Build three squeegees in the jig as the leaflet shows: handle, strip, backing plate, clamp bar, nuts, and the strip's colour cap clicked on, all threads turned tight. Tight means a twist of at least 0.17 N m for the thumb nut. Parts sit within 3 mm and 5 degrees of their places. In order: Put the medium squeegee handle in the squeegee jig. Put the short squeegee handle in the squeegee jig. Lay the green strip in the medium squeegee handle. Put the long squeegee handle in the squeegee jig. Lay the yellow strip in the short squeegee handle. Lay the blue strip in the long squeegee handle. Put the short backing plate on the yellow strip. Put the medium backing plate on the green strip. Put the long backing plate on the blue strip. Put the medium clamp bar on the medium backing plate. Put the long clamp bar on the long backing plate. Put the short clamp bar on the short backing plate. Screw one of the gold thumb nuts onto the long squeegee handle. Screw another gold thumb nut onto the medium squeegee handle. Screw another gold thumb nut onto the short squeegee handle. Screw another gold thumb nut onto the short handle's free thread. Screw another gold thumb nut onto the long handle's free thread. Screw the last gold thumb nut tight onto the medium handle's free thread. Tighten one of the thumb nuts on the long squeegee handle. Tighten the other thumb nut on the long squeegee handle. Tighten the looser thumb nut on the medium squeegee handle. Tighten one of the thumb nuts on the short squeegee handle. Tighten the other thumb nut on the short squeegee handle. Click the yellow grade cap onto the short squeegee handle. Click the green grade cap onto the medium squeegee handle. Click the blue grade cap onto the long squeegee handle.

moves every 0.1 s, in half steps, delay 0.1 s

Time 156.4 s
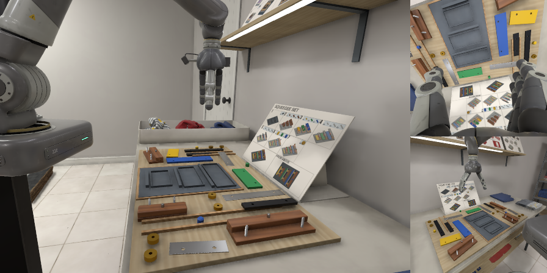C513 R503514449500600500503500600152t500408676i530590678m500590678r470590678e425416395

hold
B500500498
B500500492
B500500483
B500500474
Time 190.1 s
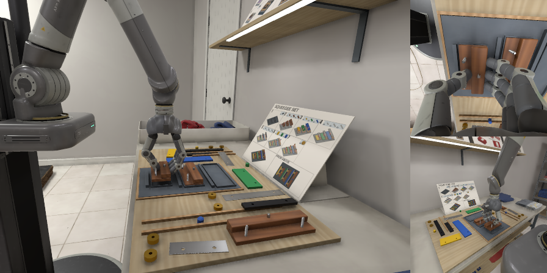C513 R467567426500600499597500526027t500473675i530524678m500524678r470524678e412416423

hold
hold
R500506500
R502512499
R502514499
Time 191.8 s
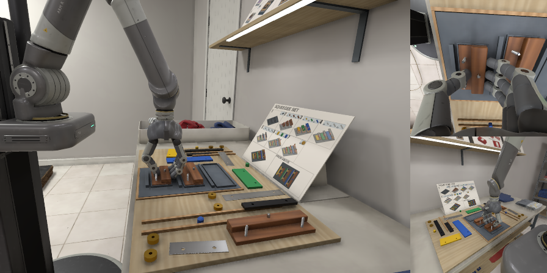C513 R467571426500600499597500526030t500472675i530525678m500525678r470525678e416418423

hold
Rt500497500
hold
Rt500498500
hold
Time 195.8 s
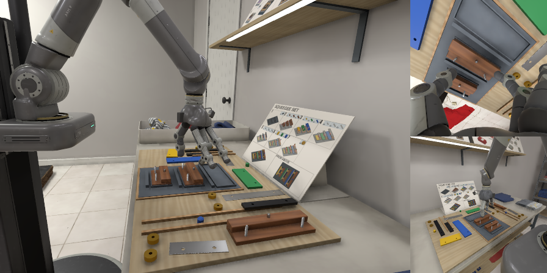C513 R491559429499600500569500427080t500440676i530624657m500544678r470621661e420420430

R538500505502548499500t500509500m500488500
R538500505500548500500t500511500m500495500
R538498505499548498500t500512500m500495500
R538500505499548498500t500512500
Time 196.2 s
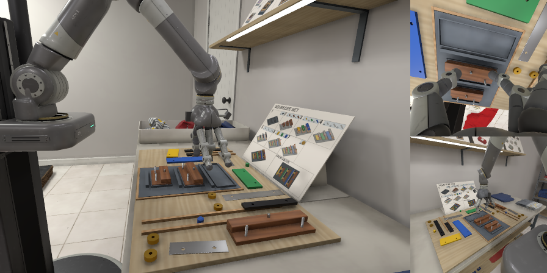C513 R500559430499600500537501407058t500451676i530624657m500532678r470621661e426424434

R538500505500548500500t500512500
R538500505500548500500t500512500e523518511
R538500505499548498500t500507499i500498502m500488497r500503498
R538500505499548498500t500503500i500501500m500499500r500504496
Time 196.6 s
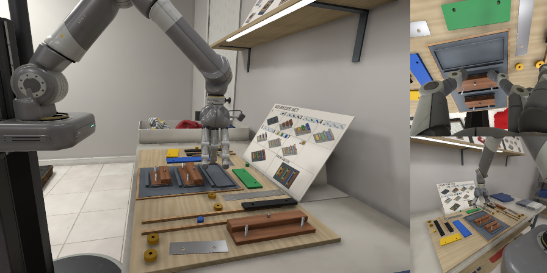C513 R508559431499600500499500400042t500465676i530624657m500530678r470621661e431428438

R539500506500548500500t500506499i500499501m500492498r500503497
R539500506502548499500t500502500i500501500m500506501r500503498
R537500503499548498500
R538500505499550498500
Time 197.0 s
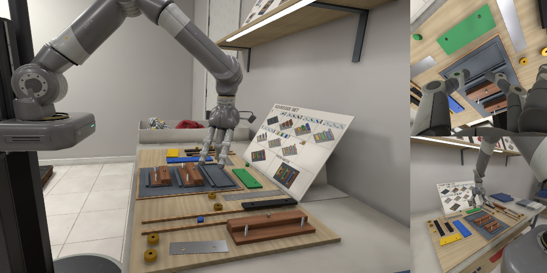C513 R517559433499600500462500407033t500469675i530625657m500526677r470625657e436433442

R539500506500548500500
R538502505500548500500
R538502505499548498500
R538500505499548498500
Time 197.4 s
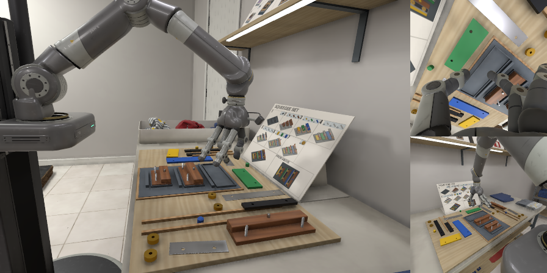C513 R526559434499600500430499429038t500469675i530624658m500530678r470624658e441439447

R538500505500548500500
R538502505502546499500
R534508503500542497500
R528514504500538500500
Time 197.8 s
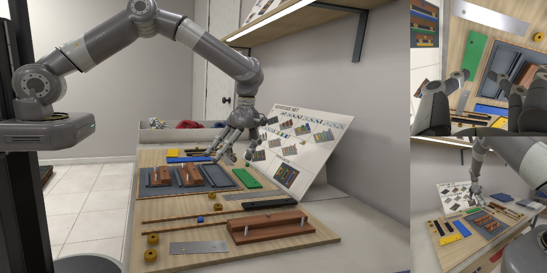C513 R534559435499600500409500459038t500469675i530624658m500530678r470624658e446447450

R521516502500528500500
R516518501499518498500
R507518500499510498500
R503520500
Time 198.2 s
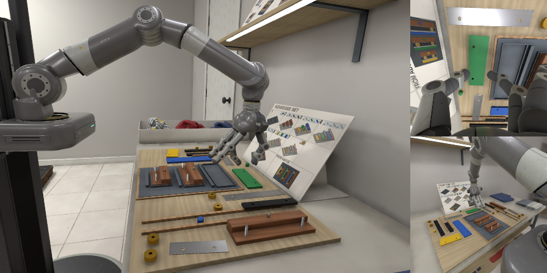C513 R538563435499600500403499477038t500469675i530624658m500530678r470624658e450453452

R501514502
hold
hold
hold
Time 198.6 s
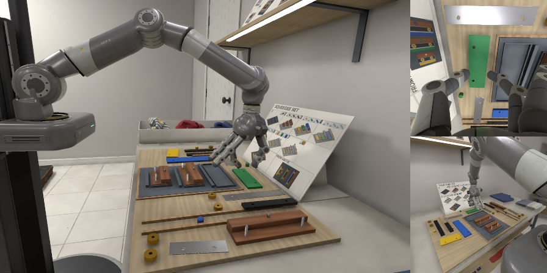C513 R538565436500600500402500478038t500469675i530624658m500530678r470624658e451455453

hold
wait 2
R502512499500502500500
R502524499
R502530499
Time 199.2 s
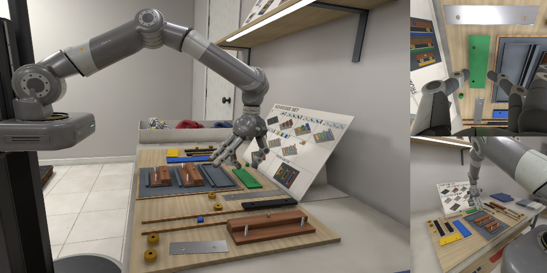C513 R539567435500600500402500479038t500469675i530624658m500530678r470624658e451455453

R499530498
R499524498
R500520500
hold
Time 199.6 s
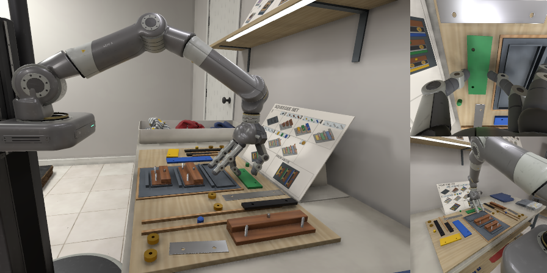C513 R539573435500600500402500479038t500469675i530624658m500530678r470624658e453458453

hold
hold
R499500498
Rt500503500m500497500
R500502500t500504500m500496500
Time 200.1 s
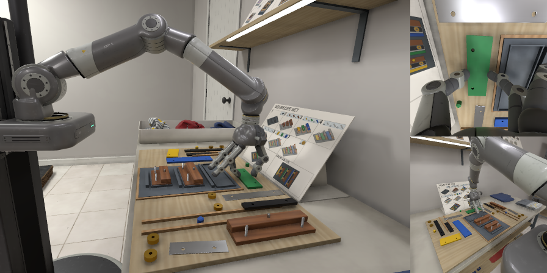C513 R539574435500600500402500479038t500469675i530624658m500530678r470624658e453459453

hold
Rt500504500m500496500
Rt500504500m500496500
Rt500504500m500496500
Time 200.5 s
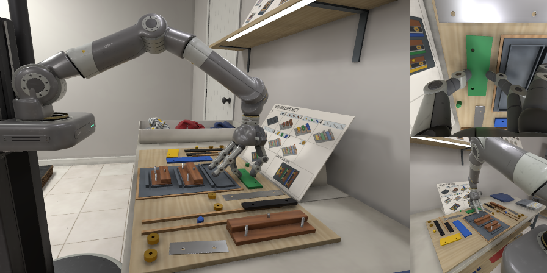C513 R539574435500600500402500479030t500473675i530624658m500526678r470624658e453459453

Rt500504500m500496500
Rt500501500m500498500
Rt500503499i500499500m500494498r500499501
Rt500506498i500495504m500489497r500495504
R500494500t500507498i500492507m500488496r500491507
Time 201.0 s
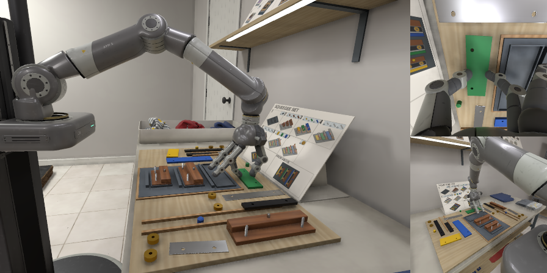C513 R539574435500600500402500479027t500474676i530621660m500525678r470623658e453459453

R500484500i500493506r500492507
R500464500i500494504r500492506
R497450500i500495504r500492505
R480438497i500497502r500492505
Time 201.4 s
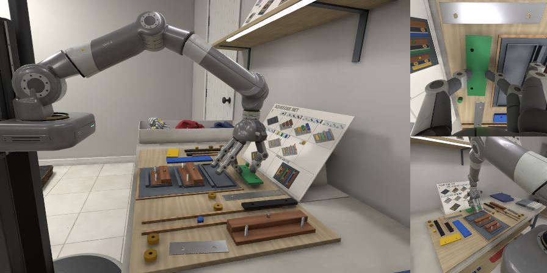C513 R539569435500600500402500479027t500474676i530609669m500524678r470613667e452457453

R458438496r500492505
R432460495500498500500r500492505
R415488492i500499501r500492504
R408500492501498502500e445440495
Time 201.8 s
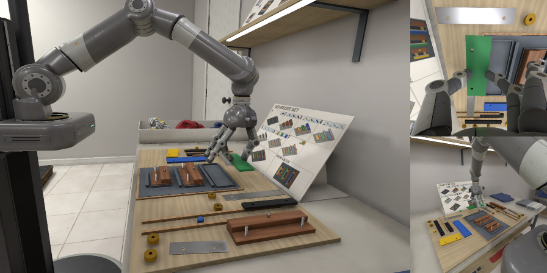C513 R527559434500600500402500478027t500474676i530608670m500524678r470603673e444445454

R405498492r500496502e444442491
R406498489r500495502e445448493
R407500491498498501500
R408500492
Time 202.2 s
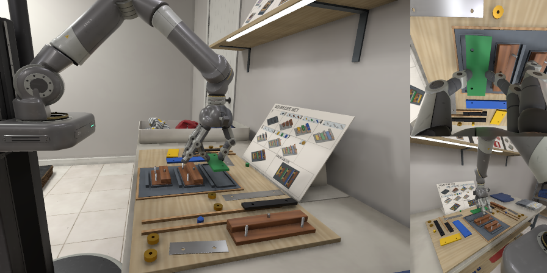C513 R506559432501600501403501477027t500474676i530606672m500524678r470596676e431432452

R408498492500498503500
R410498491
R418502493
R445510495
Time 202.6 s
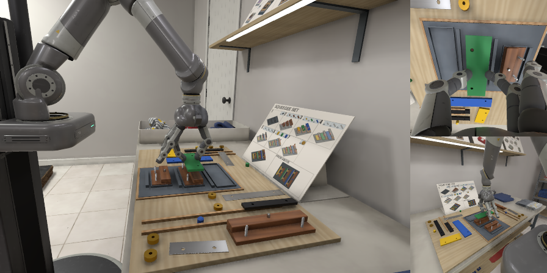C513 R486559430500600501403501476027t500474676i530606672m500524678r470594676e418422450

R473518497
R493516500
hold
hold
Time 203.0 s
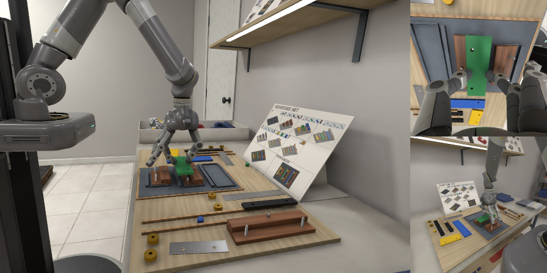C513 R481562430500600500403500476027t500474676i530606672m500524678r470594676e415420449

hold
hold
R500500500500498500500
hold
hold
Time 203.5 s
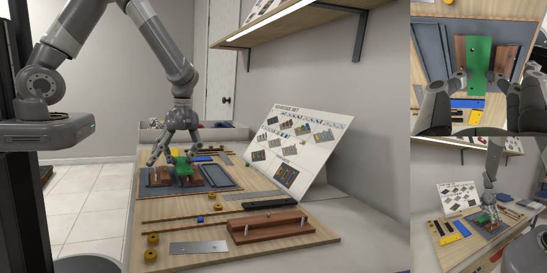C513 R481562430500600500403500475027t500474676i530606672m500524678r470594676e416421449

hold
R499504498
R497510500500498500500
R497512500
R499510498
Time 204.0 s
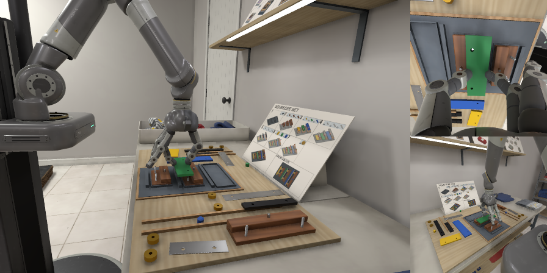C513 R480563430500600500403500474027t500474676i530606672m500524678r470594676e416421449

R500510500
R500510500
R500510500
R500510500
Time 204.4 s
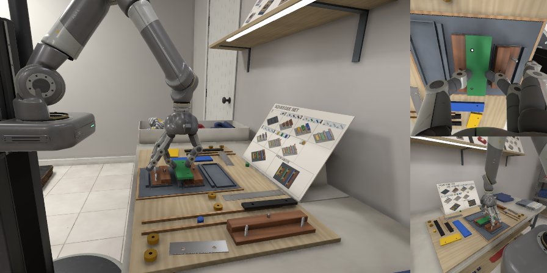C513 R480565430500600500403500474027t500474676i530606672m500524678r470594676e418422449

hold
hold
hold
Rt500506498i500504497m500490497r500503499
R500500500t500502499i500510493m500495498r500514493
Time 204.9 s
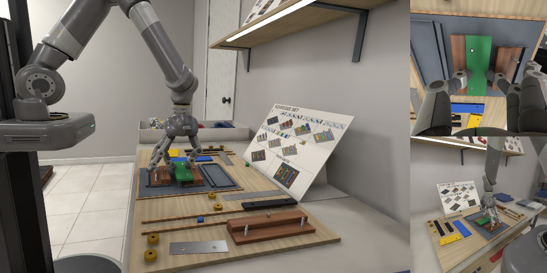C513 R480566430500600500403500474027t500474676i530606672m500524678r470594676e419423450

Rt500497500i500517487m500501500r500526484
Rt500496500m500504500r500522486
Rt500496500i500509492m500505500r500516489
Ri500505496m500503500r500508493
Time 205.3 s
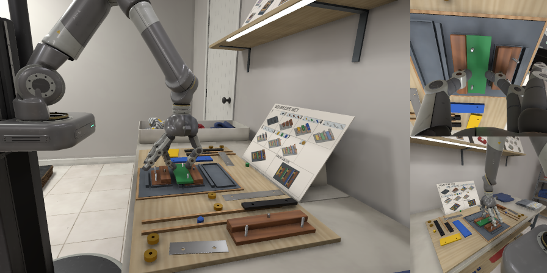C513 R480567430500600500403500474030t500472676i530619662m500525678r470616664e419423450

Rt500499500i500505496
Ri500503497r500503497
Ri500504496
Ri500502498
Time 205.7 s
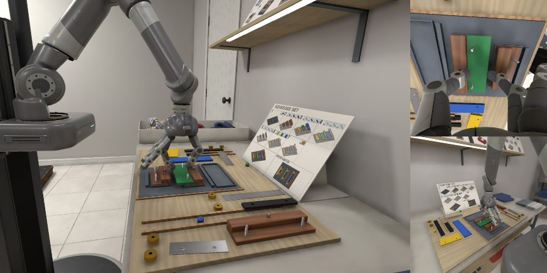C513 R480567430500600500403500474035t500470676i530623659m500528678r470621661e419423450

Rr500505496
hold
Rr500502498
hold
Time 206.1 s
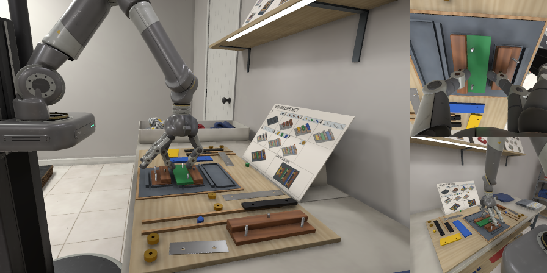C513 R480567430500600500403500474035t500470676i530625657m500528678r470624657e419423450

hold
R500488500
R499476498
R499472498
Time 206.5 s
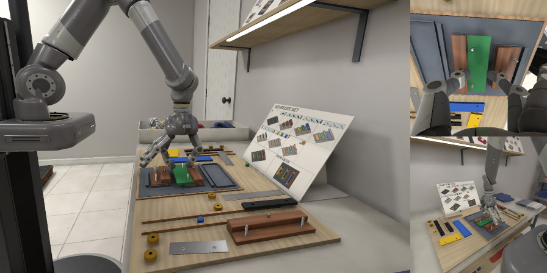C513 R480565430500600500403500474035t500470676i530625657m500528678r470625657e418422449

R498476501
R500486500
hold
hold
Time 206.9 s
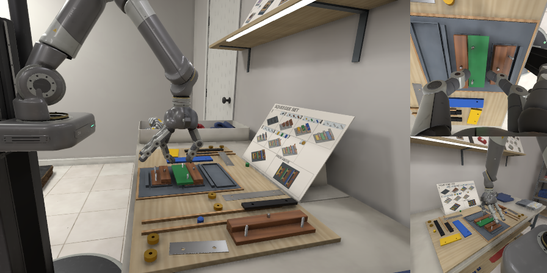C513 R480561430500600500403500474035t500470676i530625657m500528678r470625657e415420448

hold
Rt500497501i500498501m500503501r500498501
Rt500482506i500491508m500518505r500491508
Rt500459506i500479515m500534505r500479515
Rt500446500i500471518m500551500r500471518
Rt500456496m500546495
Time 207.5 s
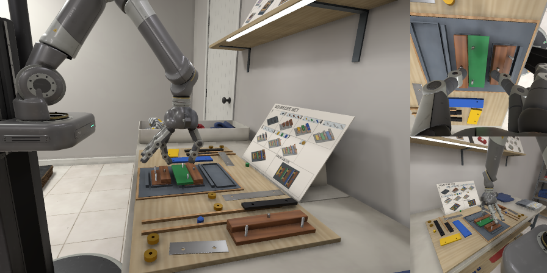C513 R480561430500600500403500474067t500454681i530616664m500545683r470616664e415420449

Rt500474494i500485507r500485507
Rt500484495
hold
Rt500495498
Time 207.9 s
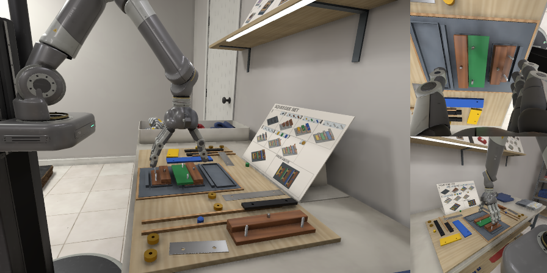C513 R480561430500600500403500474152t500412678i530592677m500589678r470592677e415420449

R502494499500496500500t500508499i500491500m500492500r500491500
R505482496500490500500t500513499i500487500m500488500r500487500
R513480488500474500500t500510499i500488500m500488500r500488500
R522490476500450500500t500508499i500489500m500489500r500489500
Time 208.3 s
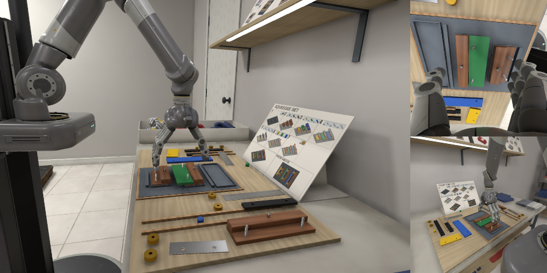C513 R481559429500600500404500470144t500415677i530583678m500582679r470582678e414419448

R530500466501432502500t500507500i500488500m500489500r500489500
R533502464500426500500t500507500i500488500m500489500r500489500
R533500464500424500500t500507500i500488500m500489500r500489500
R531498465500424500500t500507500i500488500m500489500r500489500
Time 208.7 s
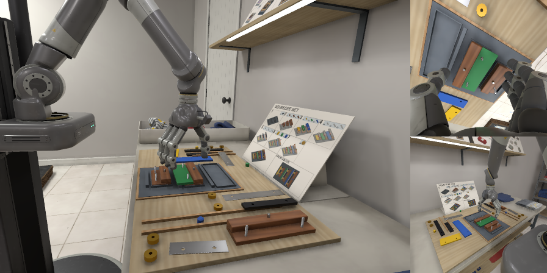C513 R487558423499600500429499430121t500424676i530568678m500569678r470569678e418420442

R534500465502424499500t500508500i500488500m500489500r500488500
R534500465502424499500t500509500i500488500m500489500r500488500
R533500464500424500500t500510500i500488500m500489500r500488500
R533500464500426500500t500510500i500488500m500488500r500488500
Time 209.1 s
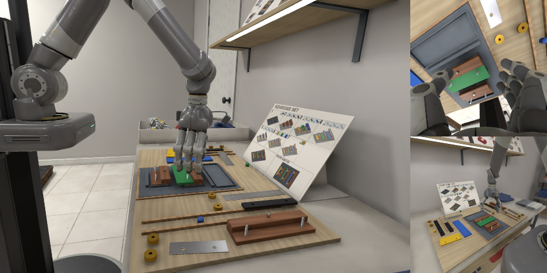C513 R494558415499600500480500402100t500432676i530554678m500556678r470555678e424423435

R533500464502424499500t500510500i500488500m500488500r500488500
R533500464500424497500t500511500i500488500m500488500r500488500
R533500464499424498500t500511500i500488500m500488500r500488500
R533500467500424500500t500510500i500495500m500495500r500495500
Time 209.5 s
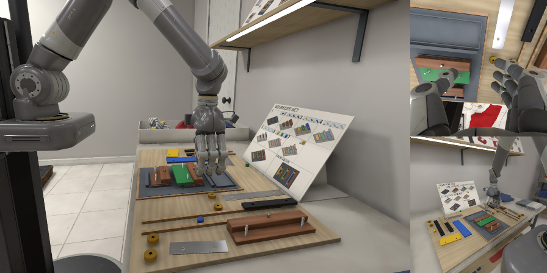C513 R502558407499600500538500408075t500443676i530540678m500542678r470541678e429425427

R534500465502424499500t500511500i500495500m500494500r500495500
R533500464502424499500t500512500m500496500r500497500
R533500464500424500500t500512500i500498500r500497500
R533500464500424500500t500503499i500498500m500497500r500497500
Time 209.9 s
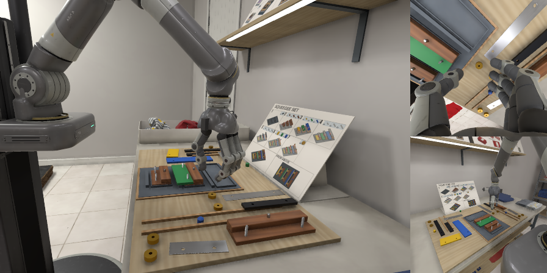C513 R509558399500600500583501445055t500455677i530532678m500534678r470533678e433429418

R533500464500424497500t500513496i500493498m500492498r500492498
R533500464500424497500t500503499i500499500m500499500r500499500
R533498464500424500500t500512498i500496499m500496499r500496499
R534500465500424500500t500500502i500504501m500504501r500504501
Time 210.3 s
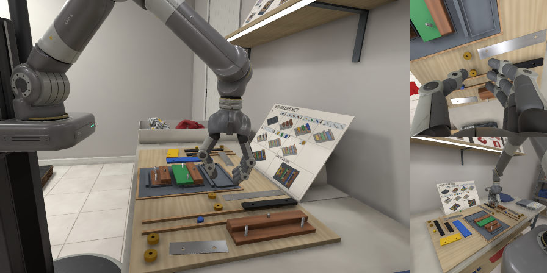C513 R517558391500600500600500501039t500466674i530528677m500528677r470528677e437433409

R534500465500424500500t500500501
R533500464500424500500t500497501
R533502464500424500500
R533502464500424497500
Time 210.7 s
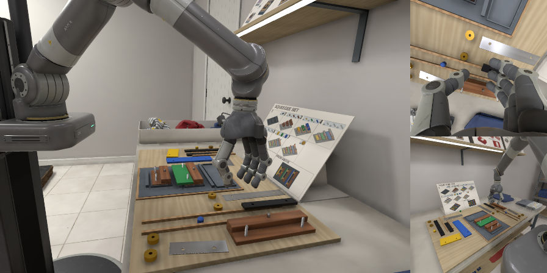C513 R524558383499600500583501556041t500467676i530531678m500531678r470531678e441440401

R533500467500424497500
R533498467500424500500
R534500465500424500500
R534504465500426500500
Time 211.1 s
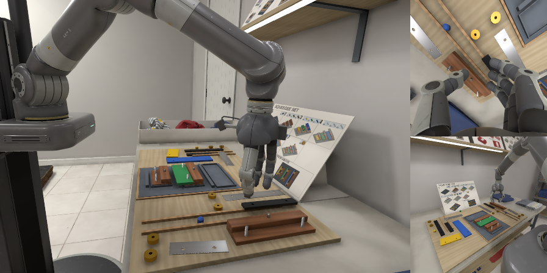C513 R532558375499600500537500593042t500466676i530532678m500532678r470532678e444447393

R530506466499430498500
R528512470500434497500
R521522478500452500500
R509530489500476500500
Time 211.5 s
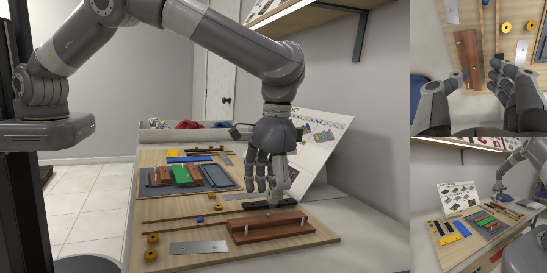C513 R539559368500600500483499599042t500466676i530532678m500532678r470532678e448457387

R504526499
R500512500
R500502500499500498500
hold
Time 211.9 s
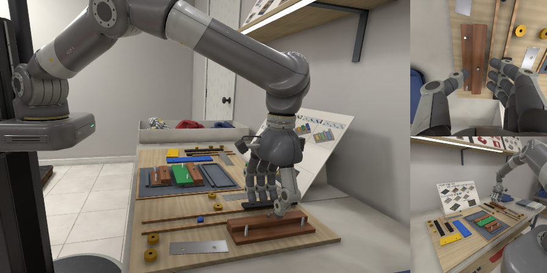C513 R540564367499600501473499596042t500466676i530532678m500532678r470532678e450461386

hold
hold
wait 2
R499512498
R499524498500502500500
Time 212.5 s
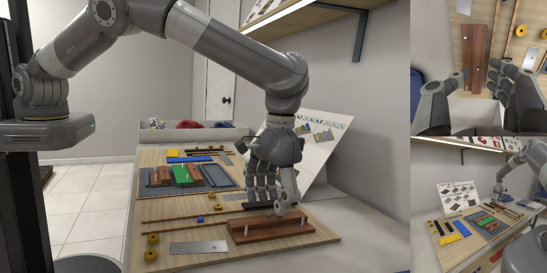C513 R540564367500600500473500596042t500466676i530532678m500532678r470532678e450460386

R497530500
R497530500
R499526498
R500520500
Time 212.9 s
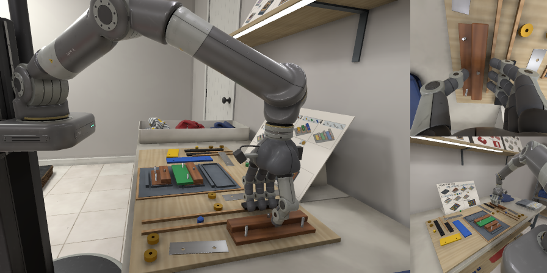C513 R540570366500600500473500596042t500466676i530532678m500532678r470532678e451463385

R500510500
hold
hold
Rt500504500i500496500m500495500r500495500
